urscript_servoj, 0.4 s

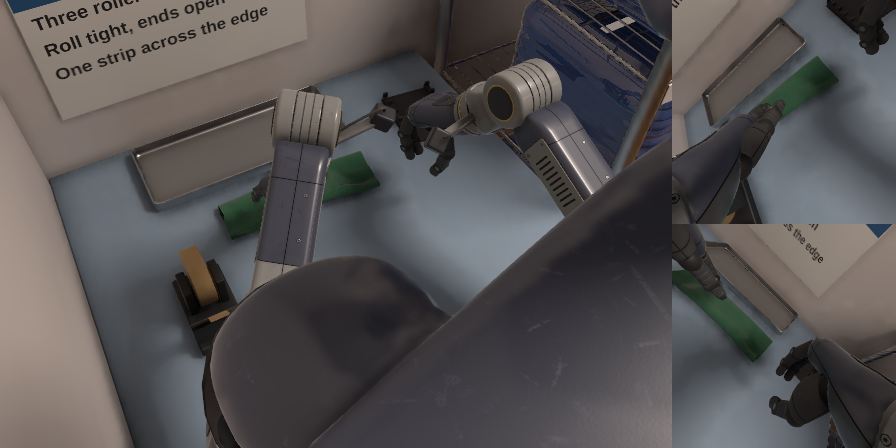R joints -7 14 2 101 4 -74 -6, 518 -139 927, 7 2 -100, 98 20 7, 29, tips 15 25 124, 23 69 125, 6 69 125, -10 40 66, -22 39 60. L joints 6 32 -37 89 10 -99 32, 478 59 923, -33 0 -95, -95 1 33, 28, tips 55 -104 75, 27 -144 97, 4 -150 106, -17 -145 97, -40 -123 85. Torso joints 660. Base. Camera -54 265 1643, 57 -25 -78, -44 -90 -3
servoj([-0.1218, 0.2361, 0.0272, 1.7621, 0.0682, -1.2866, -0.0994]) # right
rq_move(177) # right
set_thumb([0.015, 0.025, 0.124]) # right
set_index([0.023, 0.069, 0.125]) # right
set_middle([0.006, 0.069, 0.125]) # right
set_ring([-0.010, 0.040, 0.066]) # right
set_little([-0.022, 0.039, 0.060]) # right
servoj([0.0972, 0.5617, -0.6506, 1.5493, 0.1759, -1.7267, 0.5665]) # left
rq_move(181) # left
set_thumb([0.055, -0.104, 0.075]) # left
set_index([0.027, -0.144, 0.097]) # left
set_middle([0.004, -0.150, 0.106]) # left
set_ring([-0.017, -0.145, 0.097]) # left
set_little([-0.040, -0.123, 0.085]) # left
set_torso([0.660])
set_base([0.000, 0.000, 0.0000])

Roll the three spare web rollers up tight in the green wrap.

servoj([-0.1127, 0.2217, 0.0329, 1.7699, 0.0800, -1.2595, -0.1156]) # right
rq_move(162) # right
set_thumb([0.015, 0.022, 0.124]) # right
set_index([0.023, 0.072, 0.125]) # right
set_middle([0.006, 0.072, 0.125]) # right
set_little([-0.021, 0.039, 0.060]) # right
servoj([0.0200, 0.6154, -0.6596, 1.3776, 0.1152, -1.4998, 0.6220]) # left
set_thumb([0.056, -0.104, 0.075]) # left
set_index([0.027, -0.144, 0.096]) # left
set_middle([0.004, -0.153, 0.102]) # left
